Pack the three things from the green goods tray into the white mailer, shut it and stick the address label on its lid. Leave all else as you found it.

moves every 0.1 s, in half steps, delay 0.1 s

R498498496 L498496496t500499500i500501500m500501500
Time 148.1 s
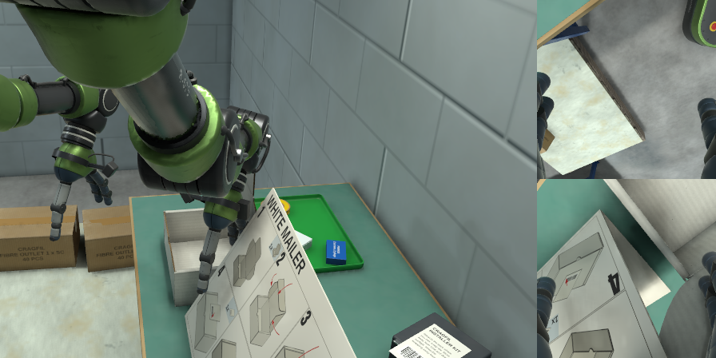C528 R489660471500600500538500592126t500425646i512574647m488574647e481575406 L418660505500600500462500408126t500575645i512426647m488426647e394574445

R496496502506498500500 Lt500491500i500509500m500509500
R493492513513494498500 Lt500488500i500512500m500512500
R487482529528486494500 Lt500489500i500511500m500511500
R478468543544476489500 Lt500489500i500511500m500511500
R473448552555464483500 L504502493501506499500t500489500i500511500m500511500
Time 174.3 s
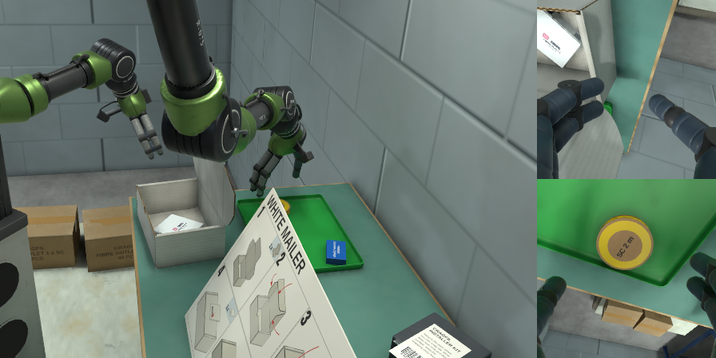C528 R516670566488598513427500432107t500437645i512562647m488561646e480594468 L442656574540591487476524594040t500529645i512472646m488472647e374601494

R501570498t500506500i500495500m500494500
R501574498t500506500i500495500m500494500
R498568499t500506500i500495500m500494500
R498550496t500506500i500495500m500494500
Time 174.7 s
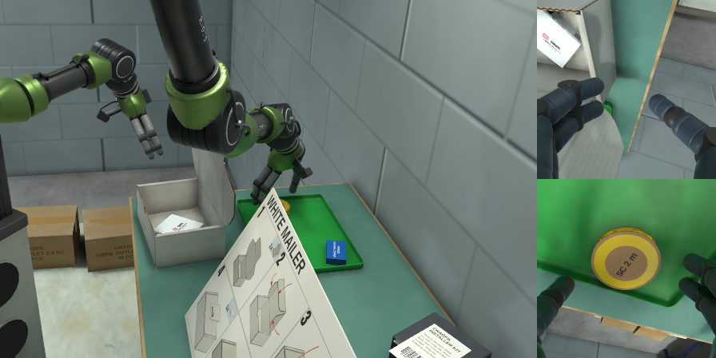C528 R516680566488598513427500432093t500445645i512556647m488554646e481592472 L442656574540591487476524594040t500529645i512472646m488472647e374601494

R498532496t500506500i500495500m500494500
Rt500506500i500495500m500494500
Rt500506500i500494500m500494500
Rt500506500m500494500
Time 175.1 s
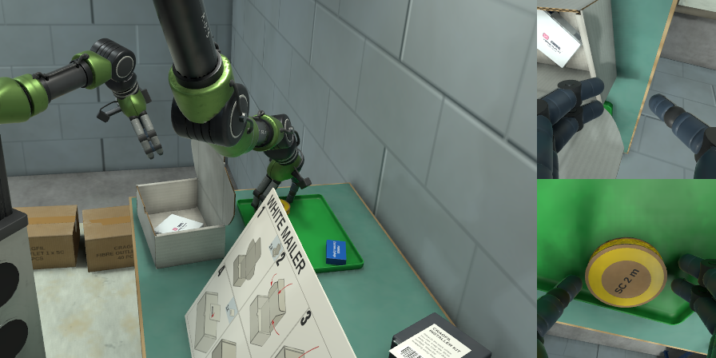C528 R516685566488598513427500432081t500452645i512553646m488547646e482591475 L442656574540591487476524594040t500529645i512472646m488472647e374601494

Rt500506500m500495500
Rt500506500i500493500m500495500
Rt500505500i500493501m500495500
Rt500500501m500499500
R500500497t500499500i500493501
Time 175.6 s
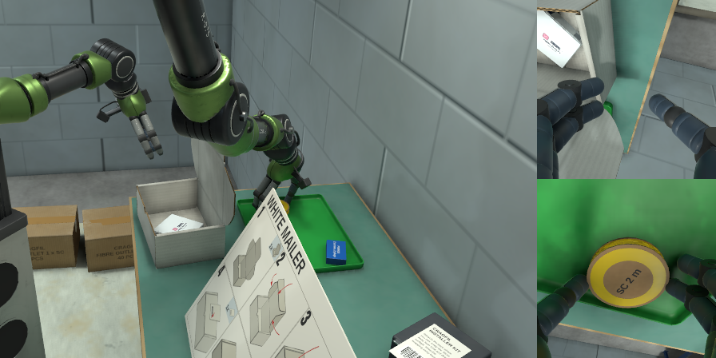C528 R516685566488598512427499432072t500458645i512552646m488542646e483590476 L442656574540591487476524594040t500529645i512472646m488472647e374601494

R500492497
R500482500
R500460500i500494500
R498442499i500494500
R498440496i500495500
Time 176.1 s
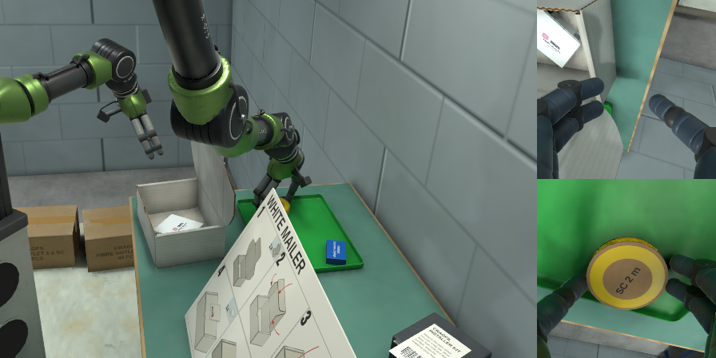C528 R516683567488598513427500432070t500457645i512545646m488542646e482591474 L442656574540591487476524594040t500529645i512472646m488472647e374601494

R496452495i500495500
R497470498i500495500
Ri500495500
Ri500495500
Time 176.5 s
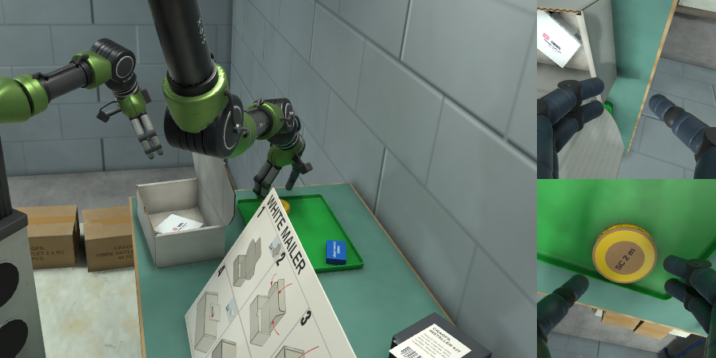C528 R516675566488598513427500432067t500457645i512540646m488542646e480593470 L442656574540591487476524594040t500529645i512472646m488472647e374601494

Ri500495500
Ri500495500
Ri500495500
R500498497i500495500
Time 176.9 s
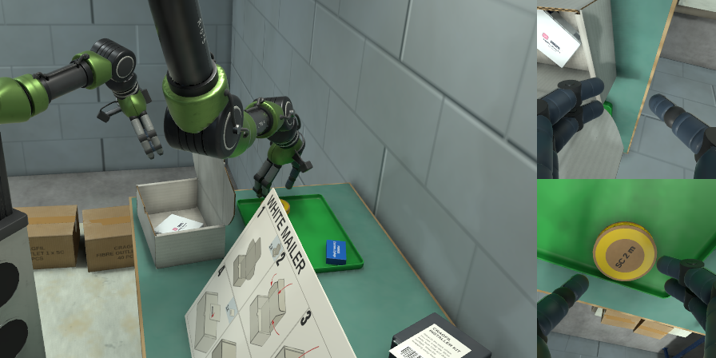C528 R516675566488598513427500432064t500457645i512535646m488542646e480593470 L442656574540591487476524594040t500529645i512472646m488472647e374601494

Ri500495500
Ri500495500
Ri500495500
Ri500495500
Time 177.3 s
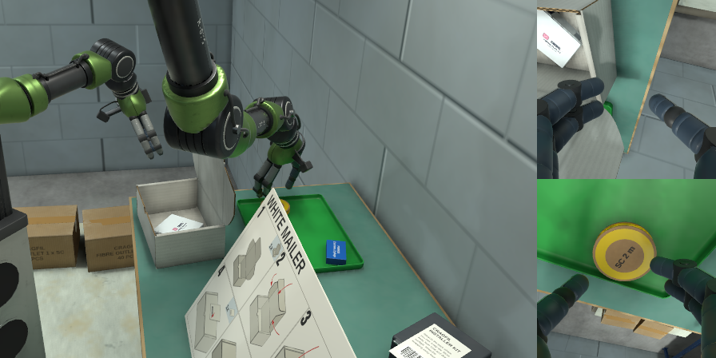C528 R516675566488598513427500432061t500457645i512528646m488542646e480593470 L442656574540591487476524594040t500529645i512472646m488472647e374601494

Ri500496500
Ri500496500
Ri500496500
Ri500496500
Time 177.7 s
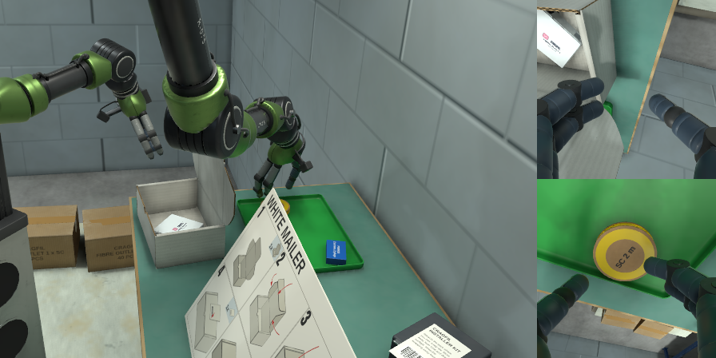C528 R516675566488598513427500432059t500457645i512524646m488542646e480593470 L442656574540591487476524594040t500529645i512472646m488472647e374601494

Ri500496500
Ri500496500
Ri500496500
Ri500496500
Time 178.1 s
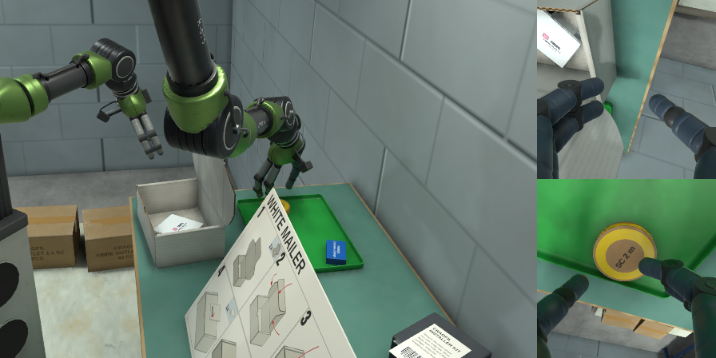C528 R516675566488598513427500432056t500457645i512519646m488542646e480593470 L442656574540591487476524594040t500529645i512472646m488472647e374601494

Ri500496500
Ri500496500
Ri500496500
Ri500496500
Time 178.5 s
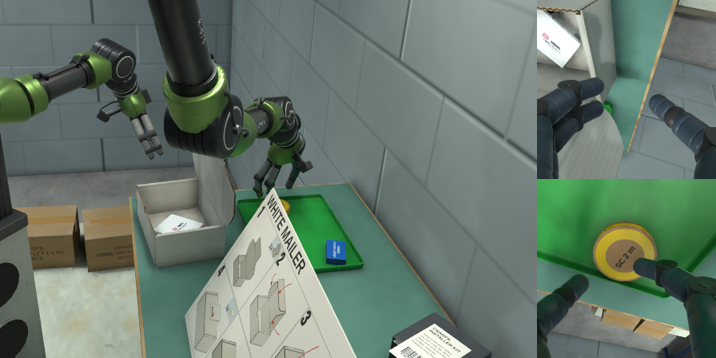C528 R516675566488598513427500432054t500457645i512514646m488542646e480593470 L442656574540591487476524594040t500529645i512472646m488472647e374601494

Ri500496500
Ri500495500
Ri500495500
Ri500495500
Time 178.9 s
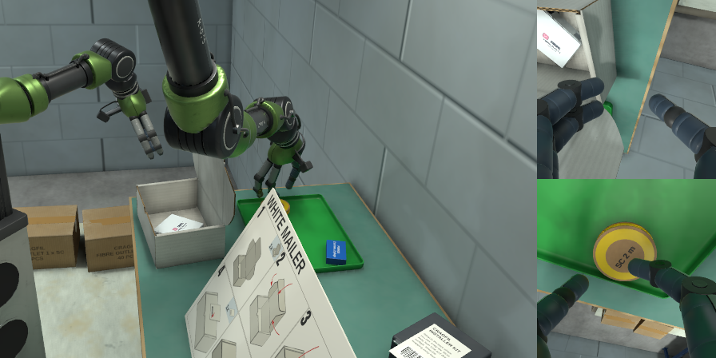C528 R516675566488598513427500432052t500457645i512509646m488542646e480593470 L442656574540591487476524594040t500529645i512472646m488472647e374601494

Rt500504500i500498499m500497500
Rt500511499i500495497m500492500
Rt500505500i500498500m500495500
Rt500505500m500495500
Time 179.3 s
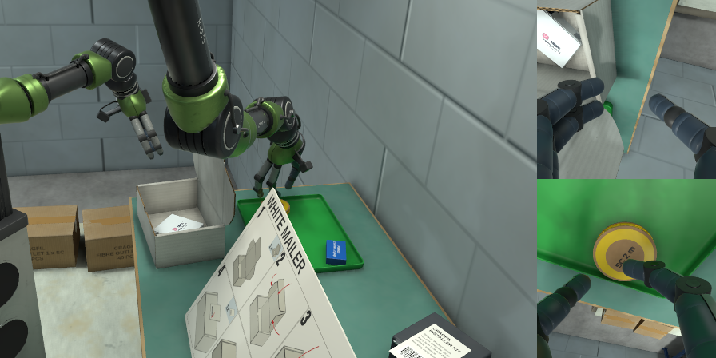C528 R516675566488598513427500432044t500461645i512505645m488539646e480593470 L442656574540591487476524594040t500529645i512472646m488472647e374601494

Rt500504501m500495501
Rm500495500
Rt500505500m500495500
Rt500505500m500495500
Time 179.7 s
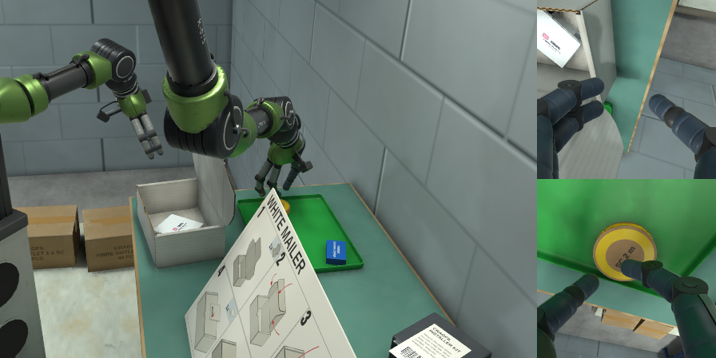C528 R516675566488598513427500432034t500467646i512504646m488533647e480593470 L442656574540591487476524594040t500529645i512472646m488472647e374601494

Rt500505500m500495500
Rt500505500m500495500
Rt500505500m500495500
Rt500505500m500495500
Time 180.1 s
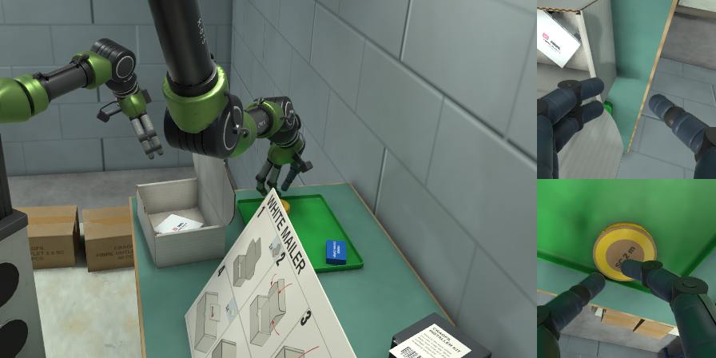C528 R516675566488598513427500432027t500472646i512504646m488528647e480593470 L442656574540591487476524594040t500529645i512472646m488472647e374601494

Rt500505500m500495500
Rt500505500m500495500
Rt500505500m500495500
Rt500505500m500495500
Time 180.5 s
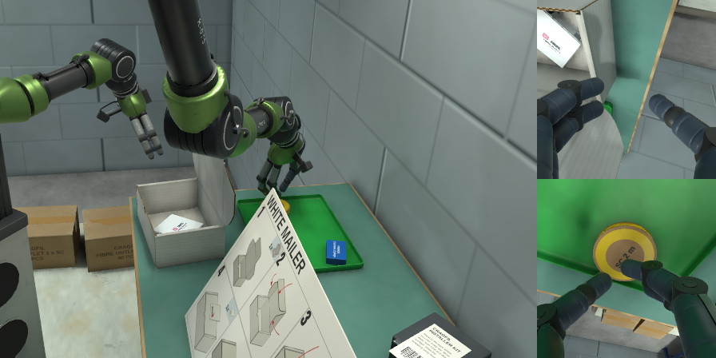C528 R516675566488598513427500432017t500479646i512504646m488522647e480593470 L442656574540591487476524594040t500529645i512472646m488472647e374601494

Rt500505500m500495500
Rt500505500m500495500
Rt500505500m500495500
Rt500505500m500495500
